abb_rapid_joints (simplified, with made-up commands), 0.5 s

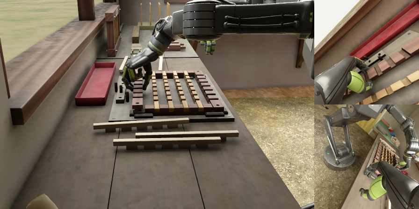R joints 85 64 -84 72 124 -97 -100, 441 -386 83, 0 0 -100, -35 94 0, 43, tips 15 18 124, 24 75 125, 7 76 125, -10 40 66, -21 39 59. L joints 88 5 -102 68 54 -77 93, 611 -1 25, 1 1 -100, -94 -35 -1, 25, tips 15 -27 124, 24 -67 126, 7 -67 125, -10 -42 56, -22 -41 51. Torso joints 368. Base. Camera 220 1016 378, 28 -89 -36, -95 -30 -1
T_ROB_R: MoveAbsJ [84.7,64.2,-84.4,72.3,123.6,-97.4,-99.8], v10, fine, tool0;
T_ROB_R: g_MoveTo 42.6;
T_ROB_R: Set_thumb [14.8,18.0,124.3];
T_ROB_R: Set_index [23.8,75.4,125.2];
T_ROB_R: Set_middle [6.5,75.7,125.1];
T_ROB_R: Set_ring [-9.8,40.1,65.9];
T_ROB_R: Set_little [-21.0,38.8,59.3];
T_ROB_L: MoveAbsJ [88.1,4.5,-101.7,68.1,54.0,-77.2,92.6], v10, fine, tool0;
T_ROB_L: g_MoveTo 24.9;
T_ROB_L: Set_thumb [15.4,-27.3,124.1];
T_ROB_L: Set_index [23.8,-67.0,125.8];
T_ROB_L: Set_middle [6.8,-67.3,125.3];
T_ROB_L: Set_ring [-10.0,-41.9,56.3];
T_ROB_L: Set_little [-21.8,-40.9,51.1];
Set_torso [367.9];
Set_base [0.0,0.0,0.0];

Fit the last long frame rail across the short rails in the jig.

T_ROB_R: MoveAbsJ [84.7,64.2,-84.4,72.2,123.6,-97.4,-99.9], v10, fine, tool0;
T_ROB_R: g_MoveTo 42.9;
T_ROB_R: Set_thumb [14.8,17.6,124.4];
T_ROB_R: Set_middle [6.5,75.5,125.1];
T_ROB_R: Set_ring [-9.8,40.2,65.8];
T_ROB_R: Set_little [-20.7,38.8,59.3];
T_ROB_L: MoveAbsJ [87.6,4.5,-101.8,67.9,53.6,-76.8,92.8], v10, fine, tool0;
T_ROB_L: g_MoveTo 10.2;
T_ROB_L: Set_thumb [18.4,-44.3,120.1];
T_ROB_L: Set_index [22.8,-57.0,122.8];
T_ROB_L: Set_middle [6.2,-59.3,122.3];
T_ROB_L: Set_ring [-10.1,-42.1,56.1];
T_ROB_L: Set_little [-21.6,-41.4,51.0];
Set_base [0.1,0.0,0.0];
